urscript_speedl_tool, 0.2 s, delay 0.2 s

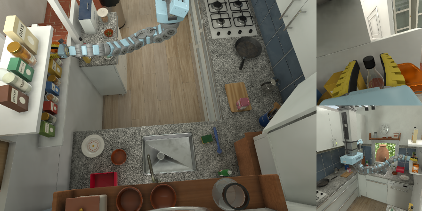R -797 1130 823, -100 0 -2, -2 0 100, 59. Base. Camera 1806, -2 94 35, 100 2 0

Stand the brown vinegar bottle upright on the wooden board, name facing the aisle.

speedl(in_tool([0.001, 0.000, 0.003, 0.00, 0.00, 0.00]), a=5)
rq_move(95)
set_base([0.000, 0.000, 0.00])
